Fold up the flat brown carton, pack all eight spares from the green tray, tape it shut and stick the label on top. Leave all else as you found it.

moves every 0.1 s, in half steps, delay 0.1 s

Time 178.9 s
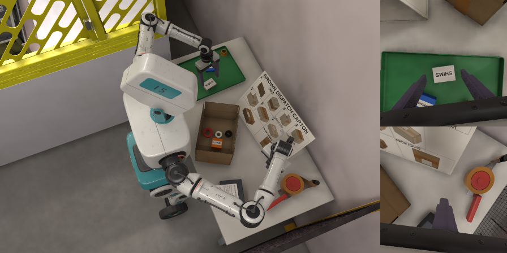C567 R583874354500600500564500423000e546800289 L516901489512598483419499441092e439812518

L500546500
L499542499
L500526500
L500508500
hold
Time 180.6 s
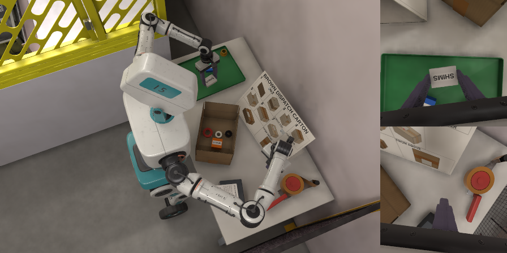C567 R583874354500600500564500423000e546800289 L516892485512598483417500444069e439810518

L503420433499518501500
L503422431499520501500e535478501
L502422429499520501500e541472495
L501424428499520501500
L501428425499520501500
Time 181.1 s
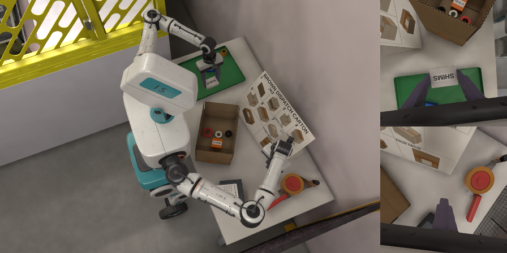C567 R583874354500600500564500423000e546800289 L517870467509598482409500459069e448804518

L503438419500520500500
L503450411499520499500
L503466402497520500500e576474474
L503480400499520501500
L503492397500520500500
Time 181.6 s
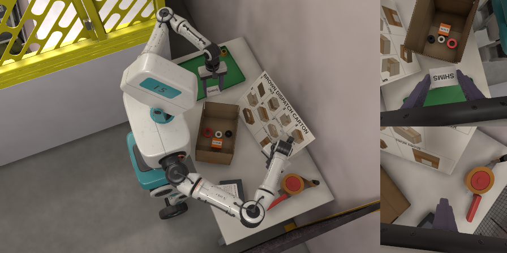C567 R583874354500600500564500423000e546800289 L518856442504598480403500478069e469797511

L504498395499520499500
L503502397497518500500
L503502397497518500500e580486435
L503502394499518499500
L502502395499518499500
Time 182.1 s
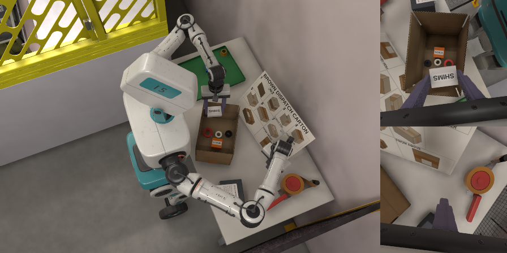C567 R583874354500600500564500423000e546800289 L519856413501598480400500496069e493793494

L503500397497520500500
L503500397497520500500
L503502397499518499500e551492407
L502502404499516499500
L501500442499510499500
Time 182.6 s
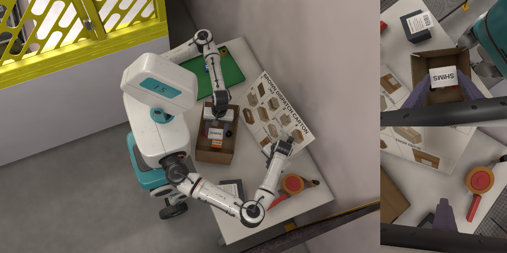C567 R583874354500600500564500423000e546800289 L519856384497598480401500514069e509792469

L501500482
hold
hold
hold
hold
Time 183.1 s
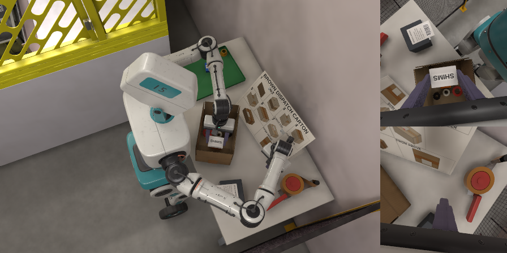C567 R583874354500600500564500423000e546800289 L519856379497598479401500517069e510792467

L501546501
L501592501
L500606500e506552500
L500604500e504546496
L500604500
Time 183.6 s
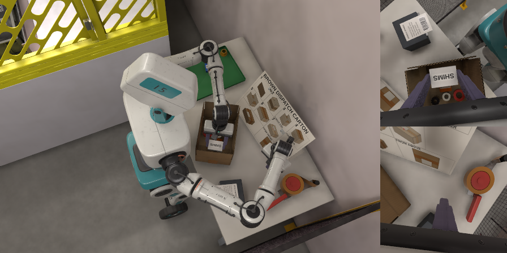C567 R583874354500600500564500423000e546800289 L520875379496598479401500517069e511803467

L500604500
L500604500
L501598501
L500568500
L500538500
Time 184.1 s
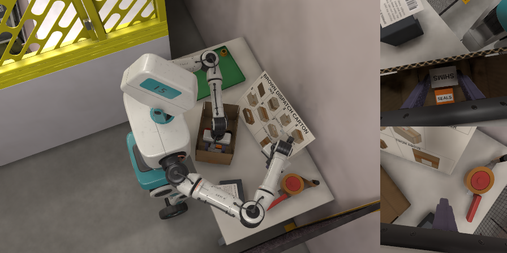C567 R583874354500600500564500423000e546800289 L520903379496598479401500517069e511818465

L501524501
L500520500
L500514500
L500504500
hold
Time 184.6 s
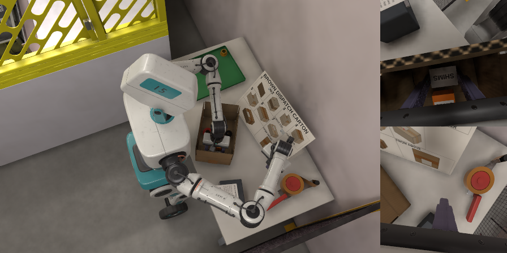C567 R583874354500600500564500423000e546800289 L520909379496598479401500517069e510821464

hold
L500500500500500500514
L500500500500500500509
hold
hold
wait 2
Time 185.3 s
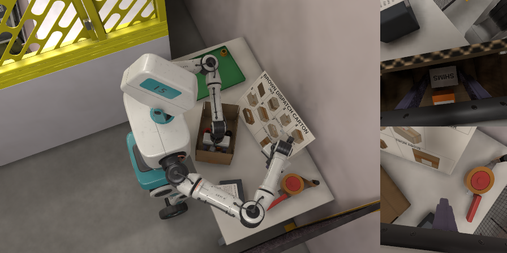C567 R583874354500600500564500423000e546800289 L520909379497598479401500517078e510821464

L500476500e503478500
L500434500
L500404500
L500398500
L500398500
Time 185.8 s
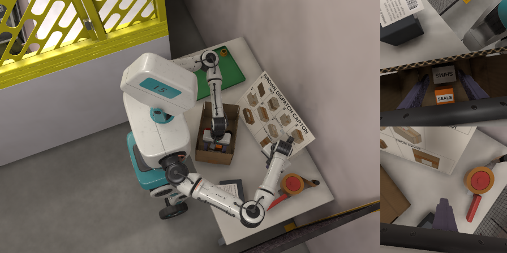C567 R583874354500600500564500423000e546800289 L520893379497598479401501517078e511810466

Re500498500 L500400500e499442504
L500400500
L499398501
L500406517501500501500
L501422545503498500500
